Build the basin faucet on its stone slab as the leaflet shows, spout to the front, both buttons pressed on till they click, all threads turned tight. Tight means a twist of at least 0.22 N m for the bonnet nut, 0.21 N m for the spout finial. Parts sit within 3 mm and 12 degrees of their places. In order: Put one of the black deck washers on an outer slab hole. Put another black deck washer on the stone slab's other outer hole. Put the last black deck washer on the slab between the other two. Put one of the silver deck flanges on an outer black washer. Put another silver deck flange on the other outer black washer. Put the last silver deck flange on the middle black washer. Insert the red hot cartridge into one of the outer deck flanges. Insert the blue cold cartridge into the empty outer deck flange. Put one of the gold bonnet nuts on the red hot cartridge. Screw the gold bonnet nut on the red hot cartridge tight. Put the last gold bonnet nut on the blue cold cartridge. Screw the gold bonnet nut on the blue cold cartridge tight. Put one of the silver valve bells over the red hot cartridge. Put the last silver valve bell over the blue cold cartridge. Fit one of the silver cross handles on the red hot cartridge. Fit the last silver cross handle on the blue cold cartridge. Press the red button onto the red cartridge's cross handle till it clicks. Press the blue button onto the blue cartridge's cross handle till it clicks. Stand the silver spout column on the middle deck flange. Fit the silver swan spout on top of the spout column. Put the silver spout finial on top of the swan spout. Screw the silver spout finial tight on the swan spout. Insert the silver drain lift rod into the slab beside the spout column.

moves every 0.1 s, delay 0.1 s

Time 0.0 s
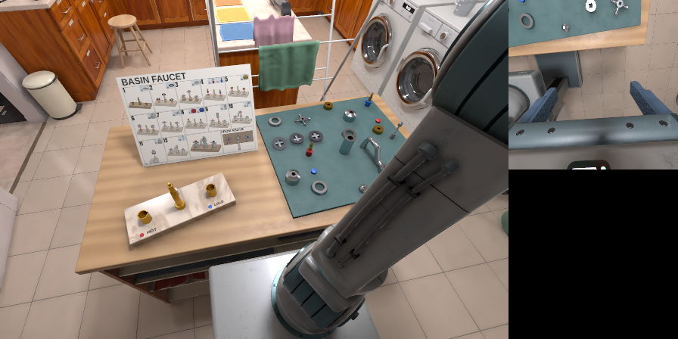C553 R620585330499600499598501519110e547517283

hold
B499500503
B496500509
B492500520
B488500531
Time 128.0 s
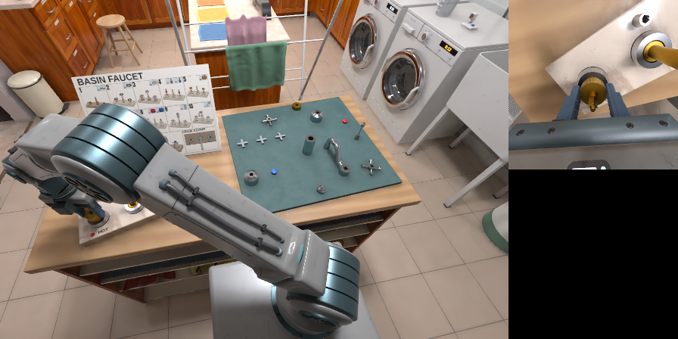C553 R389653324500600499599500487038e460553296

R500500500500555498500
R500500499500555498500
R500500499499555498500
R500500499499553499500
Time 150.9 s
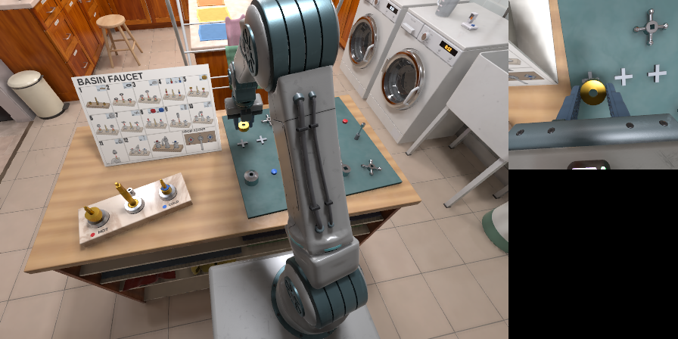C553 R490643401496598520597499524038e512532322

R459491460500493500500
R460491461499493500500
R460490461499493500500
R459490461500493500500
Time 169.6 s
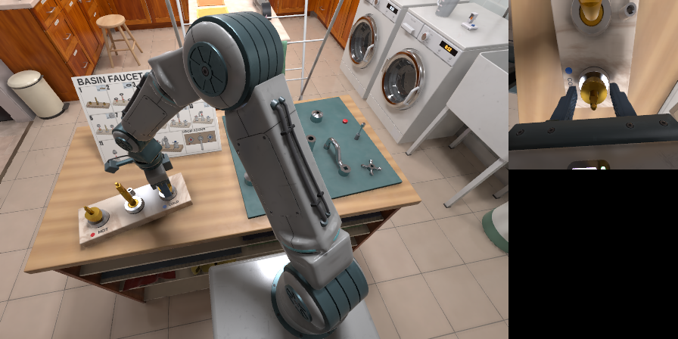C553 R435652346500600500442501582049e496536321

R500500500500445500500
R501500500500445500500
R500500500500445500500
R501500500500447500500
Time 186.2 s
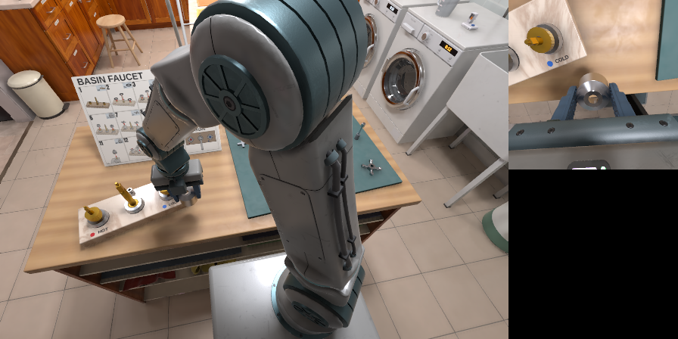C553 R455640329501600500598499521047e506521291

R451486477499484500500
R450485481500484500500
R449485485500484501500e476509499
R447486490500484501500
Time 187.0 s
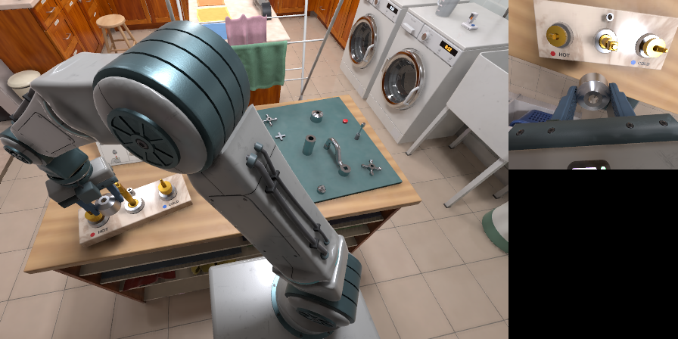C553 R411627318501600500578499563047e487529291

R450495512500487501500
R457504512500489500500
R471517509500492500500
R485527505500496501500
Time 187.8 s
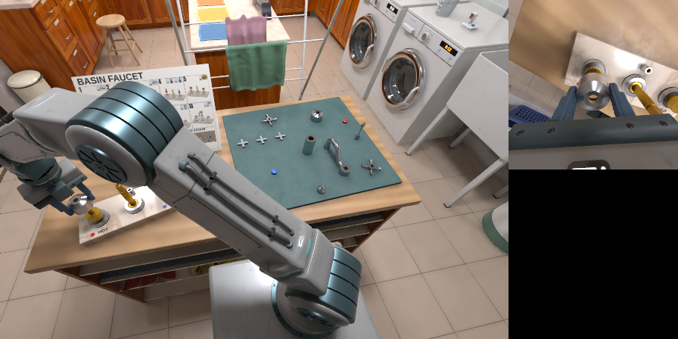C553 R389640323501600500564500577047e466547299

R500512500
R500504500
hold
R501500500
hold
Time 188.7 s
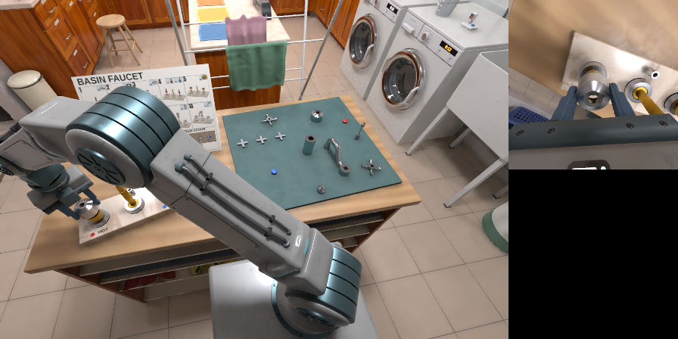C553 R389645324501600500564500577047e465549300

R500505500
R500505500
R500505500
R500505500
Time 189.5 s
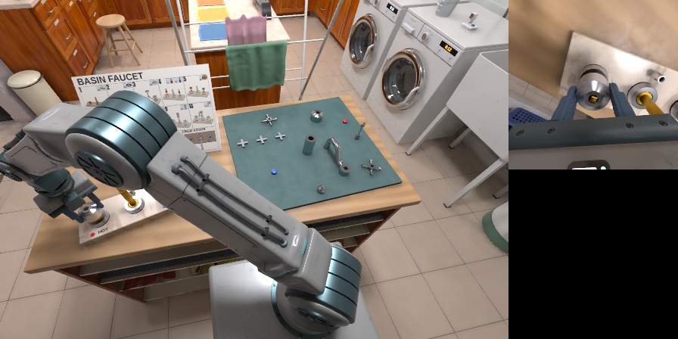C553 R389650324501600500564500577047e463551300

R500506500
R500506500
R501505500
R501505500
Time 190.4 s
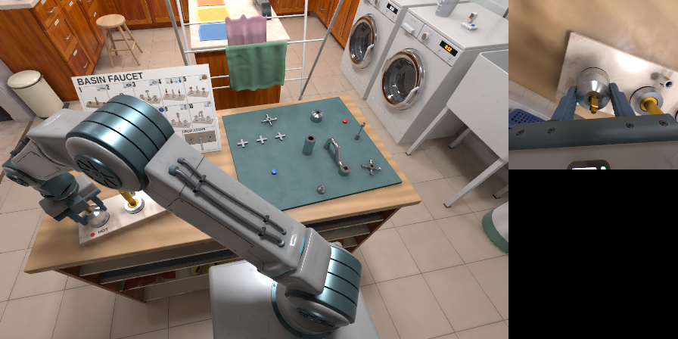C553 R389654324501600500564500577047e462553301

hold
hold
R500500500
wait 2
R500487500
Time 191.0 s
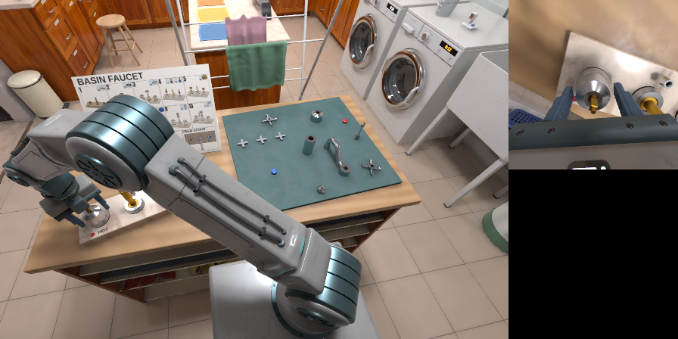C553 R389654324501600500564500577061e462553301

R500473500
R500459500
R501451500
R502446501
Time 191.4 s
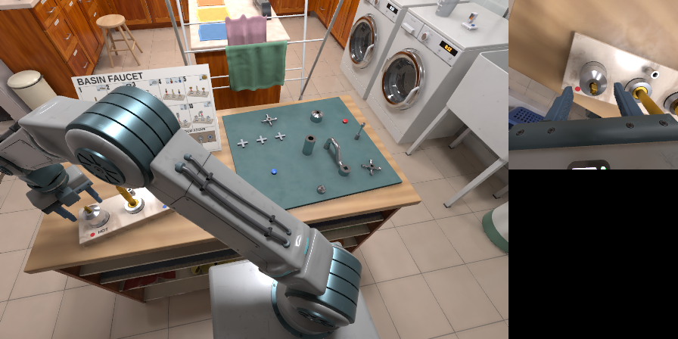C553 R389642324501600500564500577061e465549300

R506447504500501500500
R518457512500503500500
R531469520500505500500
R541485526500507499500
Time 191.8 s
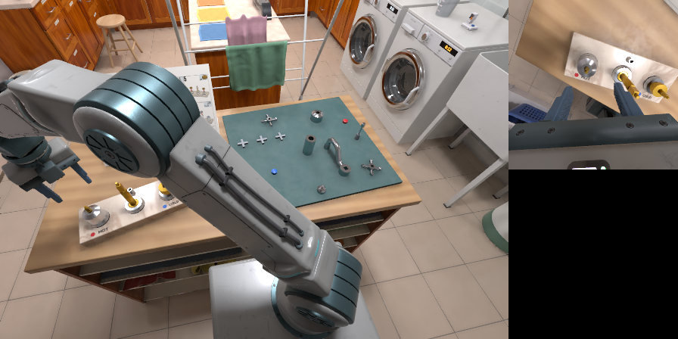C553 R394622327500600500566500575061e472541298

R545498529500508499507
R546507530500508500500
R546508530500508500500
R546507529500508500500
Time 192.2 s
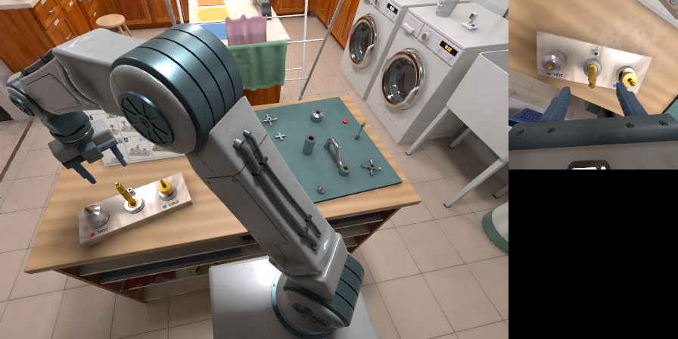C553 R413621339500600500574500567068e484533300

R546507529500508500500
R547508530500508500500
R547507530500508499500
R545507530500508499500
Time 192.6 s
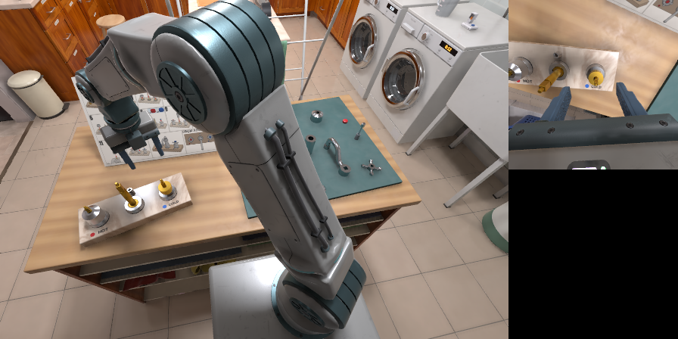C553 R432624352500600500582500557068e494529302

R545508530500508500500e513496504
R546508530500508500500
R547507529500508500500
R547507529500508500500
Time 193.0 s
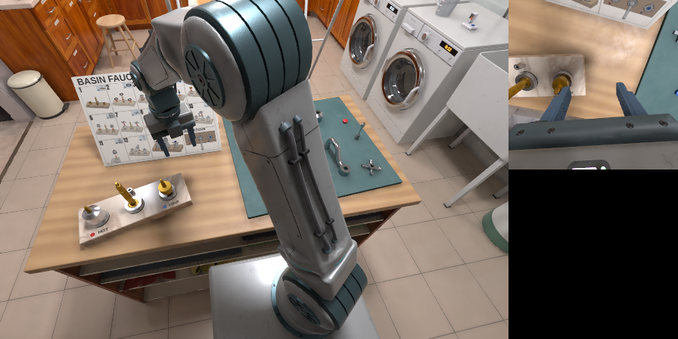C553 R452627364500600499588500547068e500527305

R546508530500508500500
R546508530500508499500
R546508530500508499500
R546507529500508500500
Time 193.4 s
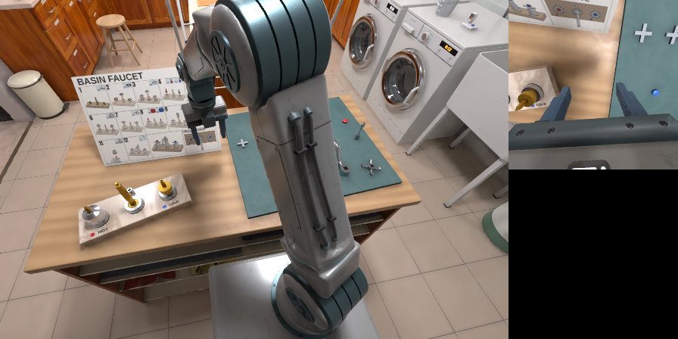C553 R471631377501600499593500536068e505527309

R546507529501508500500
R546508530501508500500
R546508530500508500500
R546507530500508500500
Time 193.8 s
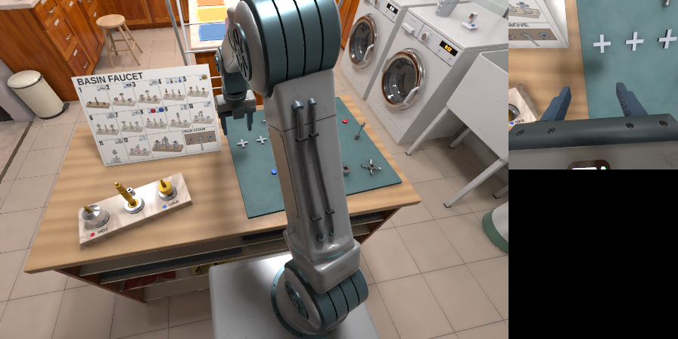C553 R491634390500600499597500525068e510529316

R546507529500508500500
R546508529500508500500
R546508530500508500500
R546508530501508499500
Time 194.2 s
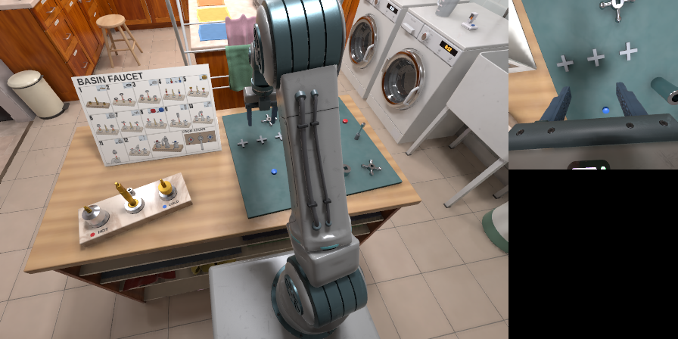C553 R510637402500600499599500513068e515533326

R546508529501508500500
R546508529500508500500
R547507530500508500500
R546508530501508500500
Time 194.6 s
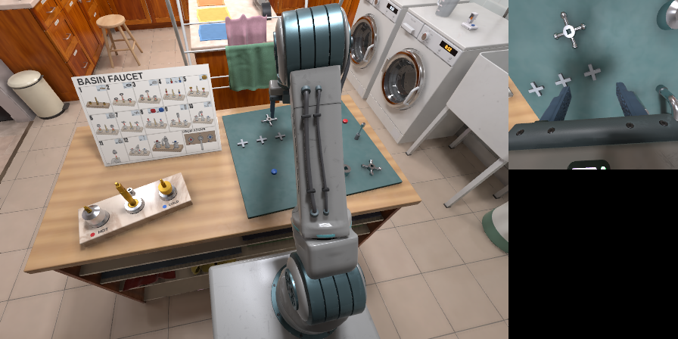C553 R530641415500600499600500502068e522540336

R546508529501508500500
R546508529500508500500
R546508530500508500500
R545508530500508500500
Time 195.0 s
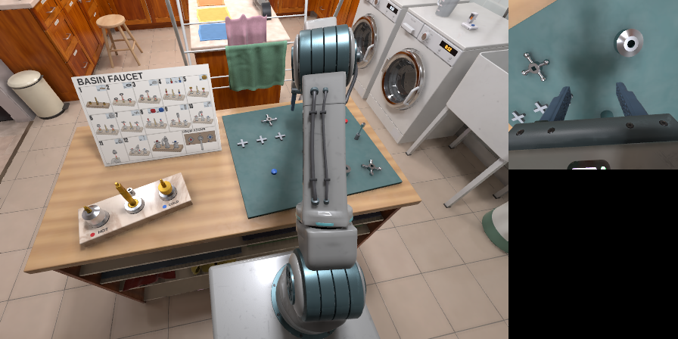C553 R549644428499600499599500490068e531551347

R542508527501507500500
R531512519501505499500
R518515511501503499500
R506511505
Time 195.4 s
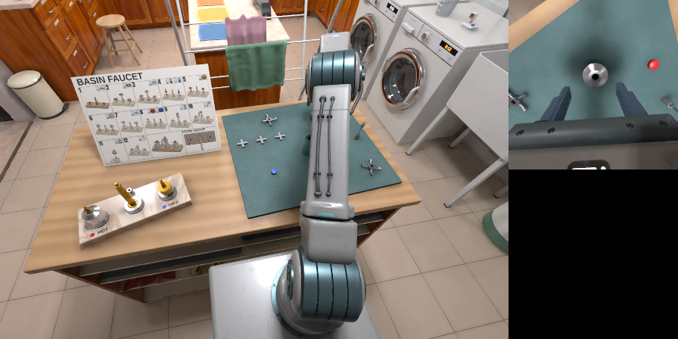C553 R565649438500600499598500481068e540565356

hold
R500500500500500500500
hold
hold
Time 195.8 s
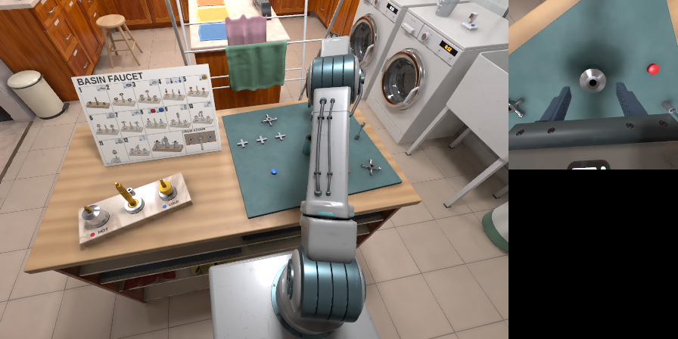C553 R566650439500600499598500480068e542568358

R500508500
R500517500
R500523500
R500522500
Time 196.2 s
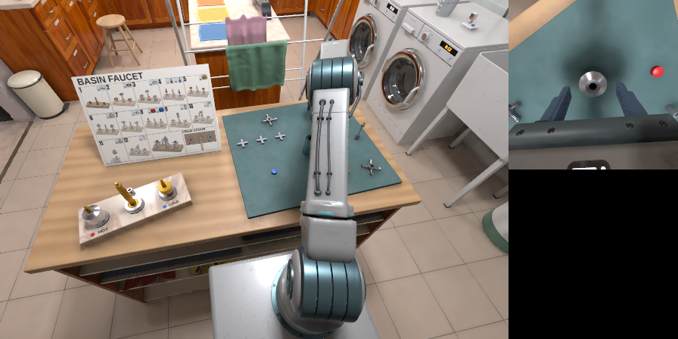C553 R566655438500600499598500480068e542570358

R500518500
R500515500500500500489
R500510500
R500504500
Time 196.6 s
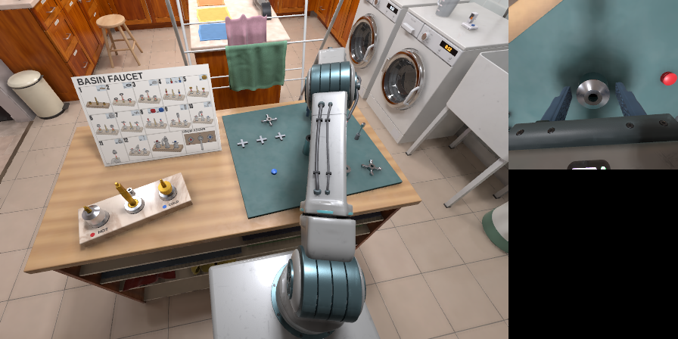C553 R566663439500600499598500480057e542573360

hold
R500500500500500500460
R500500500500500500460
R500500500500500500490
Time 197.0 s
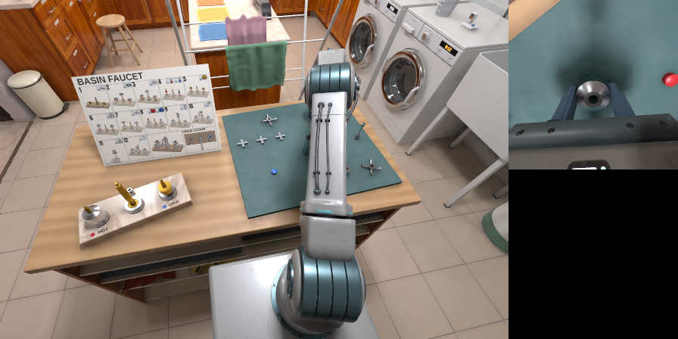C553 R566663439500600499598500480046e542574360

R500500500500500500490
R500500500500500500490
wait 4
R500490500
R498479498
R485474489500498500500e486474489
R471476479500495500500e477464483
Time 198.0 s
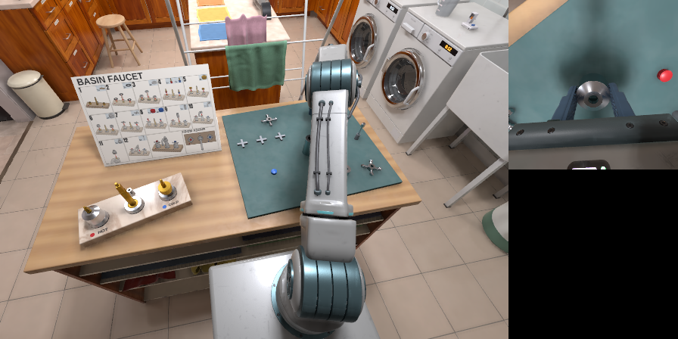C553 R565658438500600499598500480046e542571359

R459482473500493500500
R456487469500492500500
R454490468500492500500
R454490467499492500500
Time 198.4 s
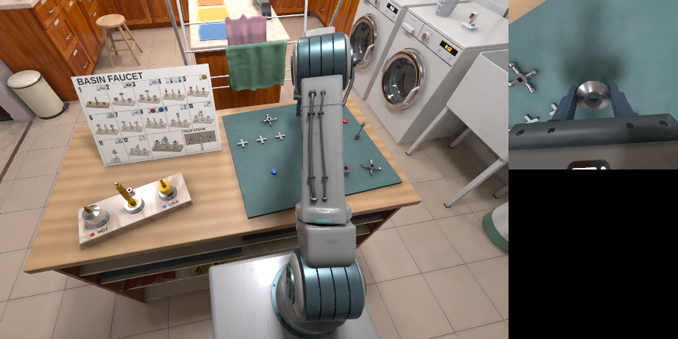C553 R548651426500600500600500491046e531555350

R454490467499492500500
R454491468499493500500
R454491468500493500500
R454490468500492500500
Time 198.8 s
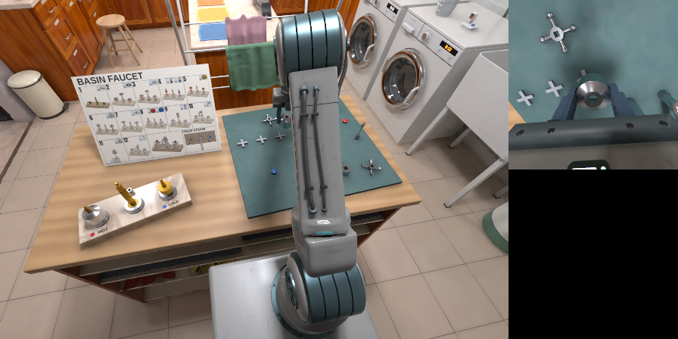C553 R528647412500600500600500502046e522543339

R454490468499492500500
R454491468499492500500
R454491468499492500500
R454490468500492501500
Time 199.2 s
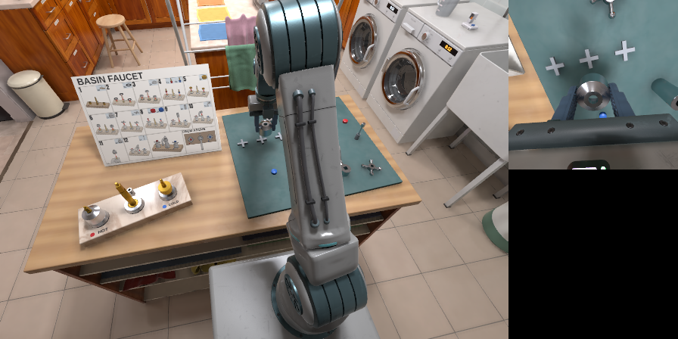C553 R509643398500600499599500514046e515535328

R455490468500493500500
R455491468500493500500
R454491468499492500500
R454490468499492500500
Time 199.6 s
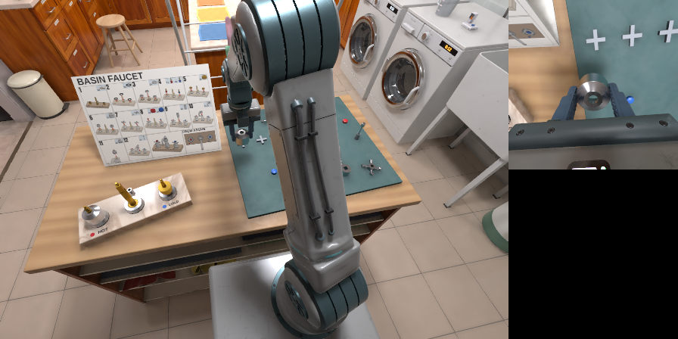C553 R489639385500600500597500525046e510529317

R454490468500492500500
R454491468500492500500
R455491468500492500500
R454491468499493501500
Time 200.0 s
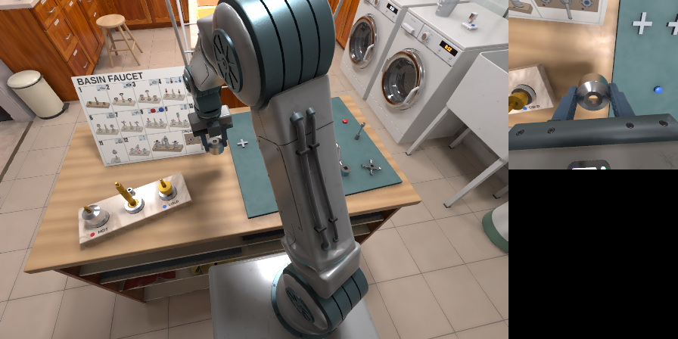C553 R470635371501600500593499536046e506527309

R454491468499493501500
R454490468500492500500
R454490468500492500500
R455492468500492500500
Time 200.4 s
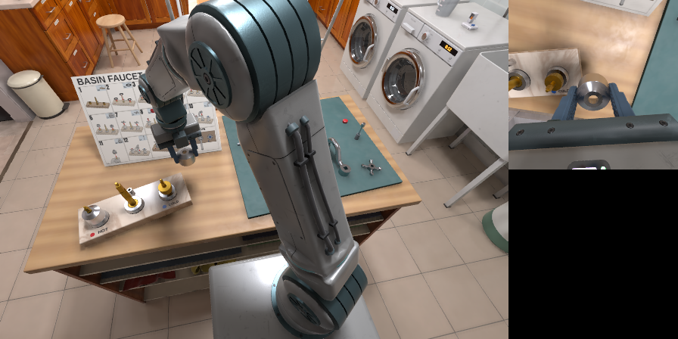C553 R450631357501600500589499546046e502526303

R461501472500493500500e482504492
R468510478500495500500
R481520487500497501500
R493526496
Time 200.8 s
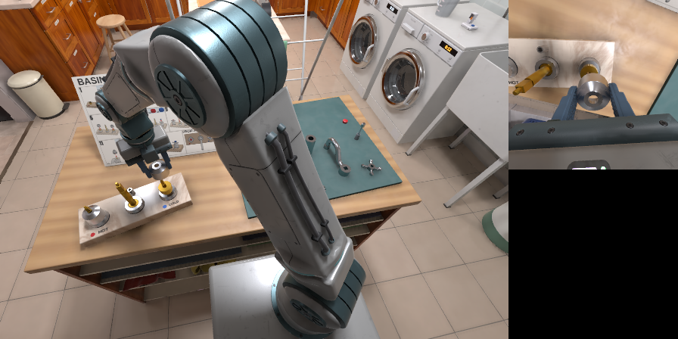C553 R435633346501600500584499554046e494528300

R501527500
R501523501
R501514500
hold
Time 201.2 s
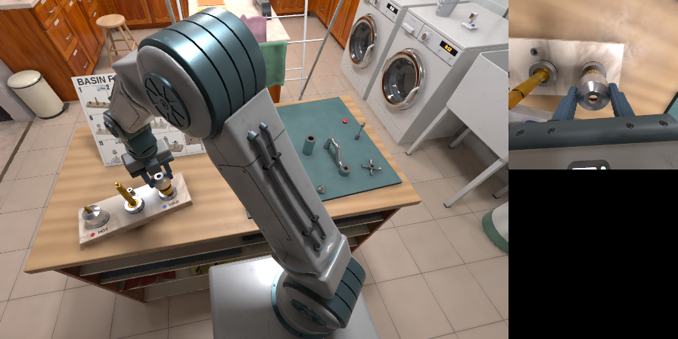C553 R435644346500600500584500555046e490531303

hold
R500499500
hold
R500502500
R500504500
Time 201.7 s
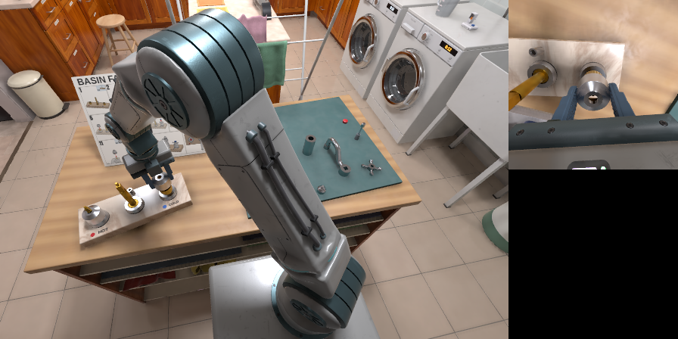C553 R434644346500600500584500555046e489531303

R500505500
R500505500
R500505500
R500505500
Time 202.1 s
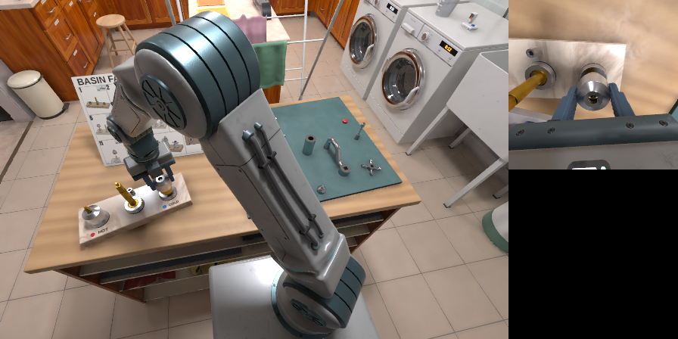C553 R434647346500600500584500555046e488532304

R500505500
R501506500
R501506500
R500505500
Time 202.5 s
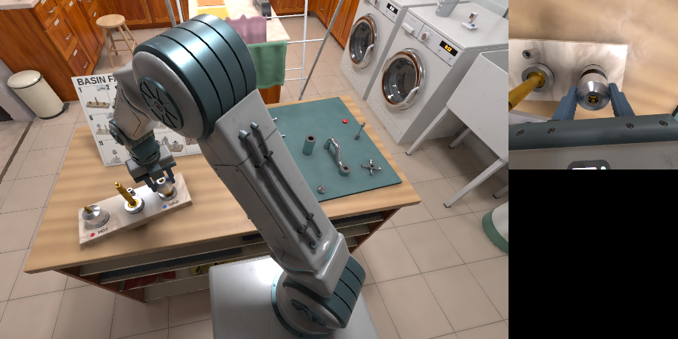C553 R435649346500600500584500555046e487533305

R500505500
R500505500
R500505500
R500505500
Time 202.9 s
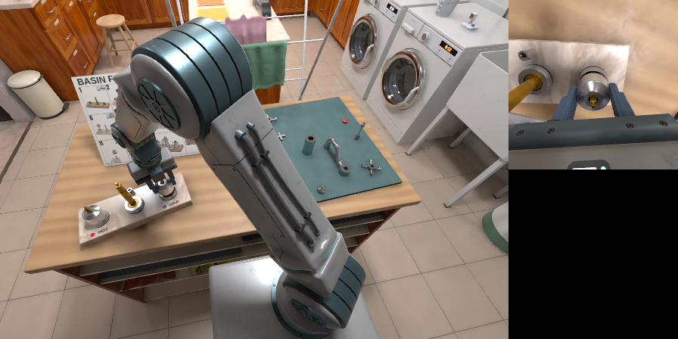C553 R434651346500600500584500555046e486534306

R501506500
R501505500
R500503500
hold
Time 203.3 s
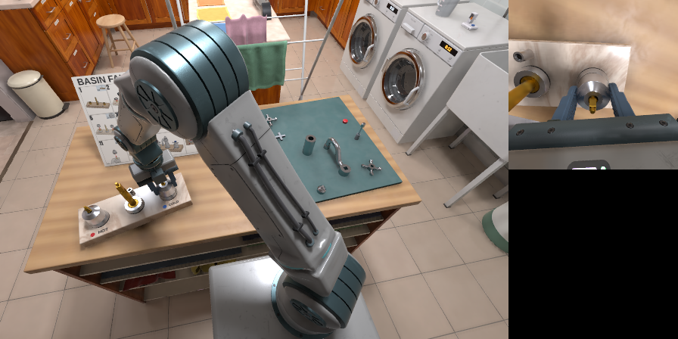C553 R435654346500600500584500555046e485535306

hold
hold
R501500500501500500515
hold
hold
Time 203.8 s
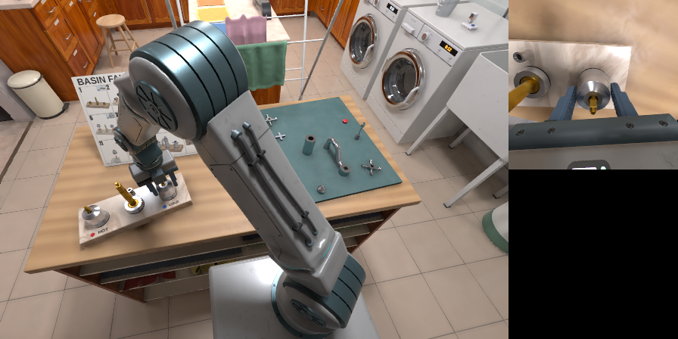C553 R434654346500600500584500555061e485535306

hold
hold
hold
R500487500
R500472500
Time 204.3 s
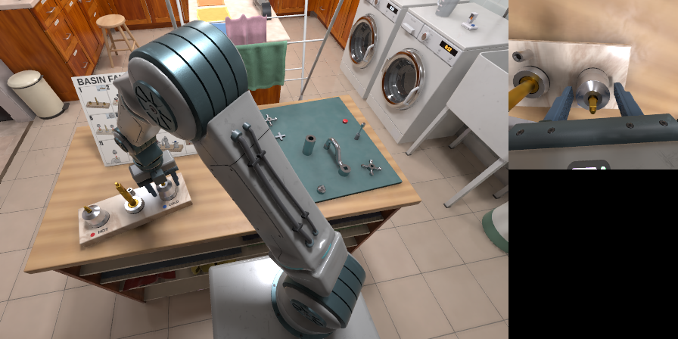C553 R435654346501600500584499555061e485535306

R504458500
R512454501
R528464505
R544480507499501500489
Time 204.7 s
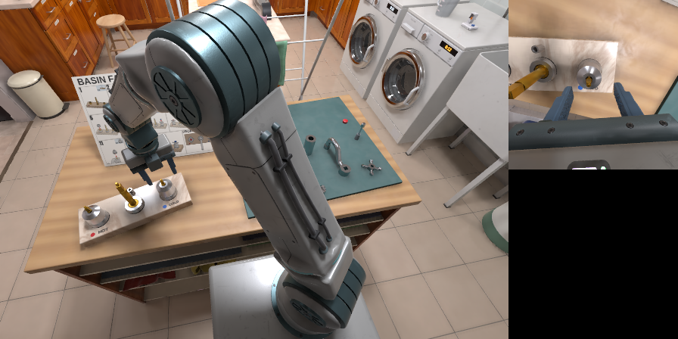C553 R440635347500600501584499555061e496527300

R552494509
R555502509
R555507509
R555507509500501500500
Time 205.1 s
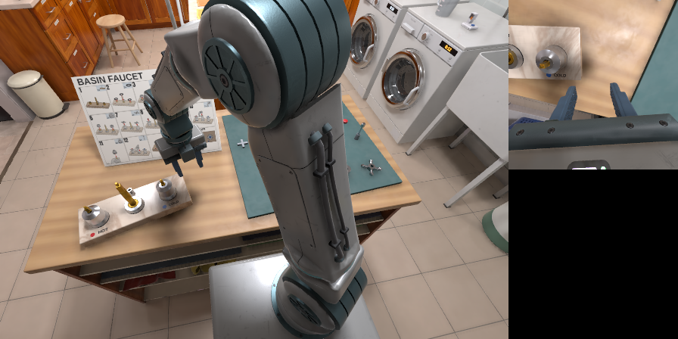C553 R460634350500600500584500554050e506523298

R556506509
R556506509
R556507509500501499500
R556507509
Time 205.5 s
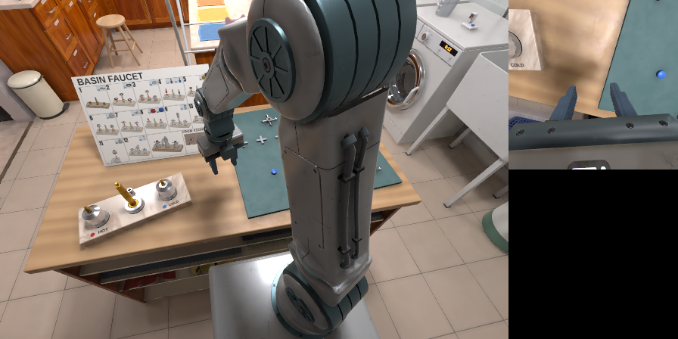C553 R484637354499600500585501553050e515520297

R555506509
R555506509
R556507509500501500500
R556507509
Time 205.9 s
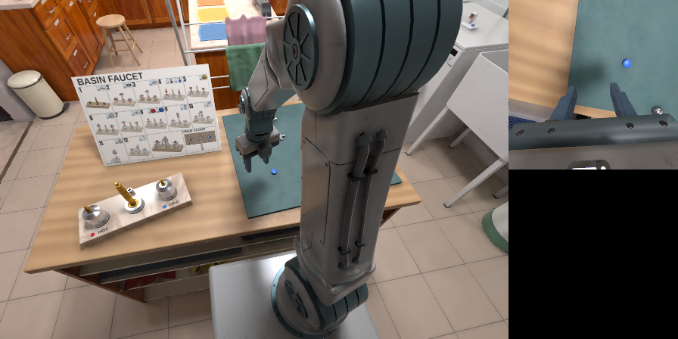C553 R507640358499600500585501552050e522519297

R556507510500501499500
R555506510
R555506509500501499500
R556507509
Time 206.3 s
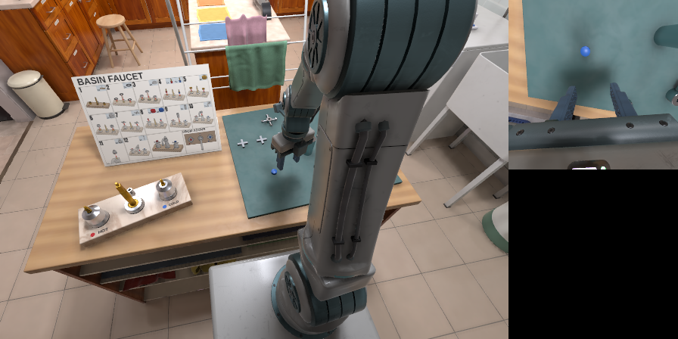C553 R531643362499600499586501551050e527520301

R556507509500501500500e511506517
R555507509
R555506509500501499500
R556506509
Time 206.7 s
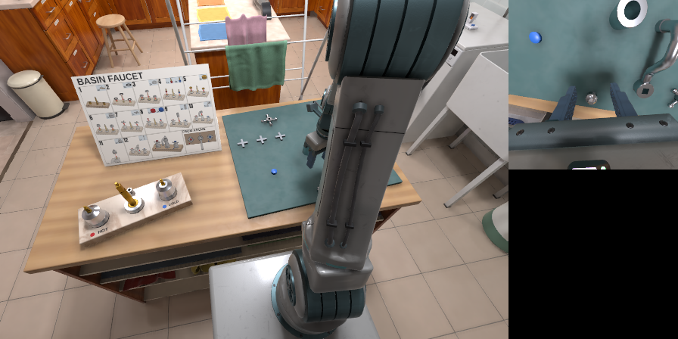C553 R554646366499600499586501550050e532522309

R556507509
R556507509501501500500
R556507509
R555507509500501499500
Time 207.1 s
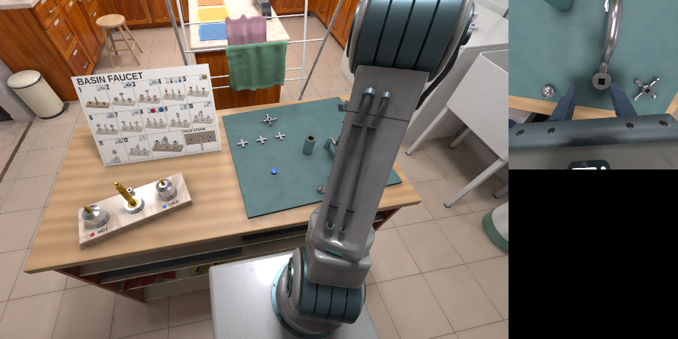C553 R578649370499600500587501549050e542527317

R554507509500501499500
R551507509
R538511506
R522515503
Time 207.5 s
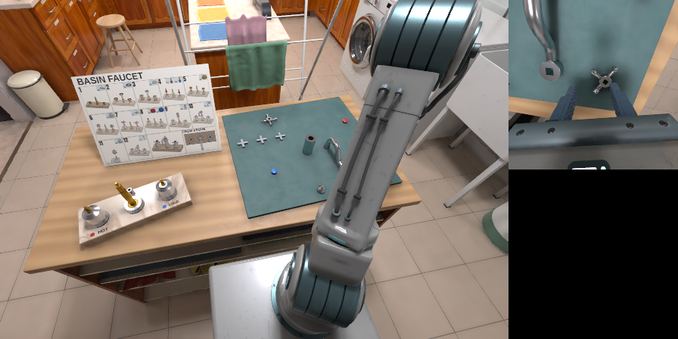C553 R600652373499600499588501548050e553534325

R508511501
R503504500
hold
hold
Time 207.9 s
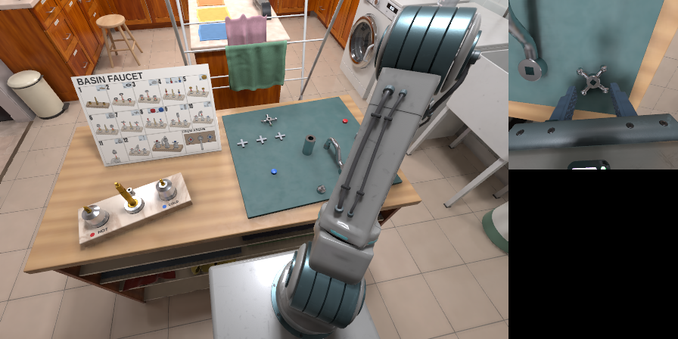C553 R604656374499600500588501548050e558538329

R499510501500498500500
R499519501500497500500
R500522501500497500500
R500518501500498500488
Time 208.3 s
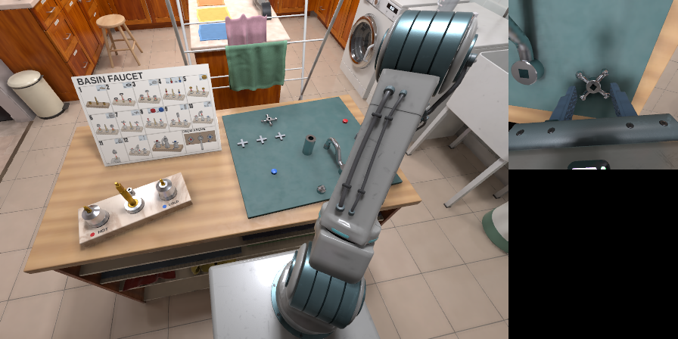C553 R603661374499600500586501551050e559539330

R500511499
R500504500
hold
R499500500500500500462
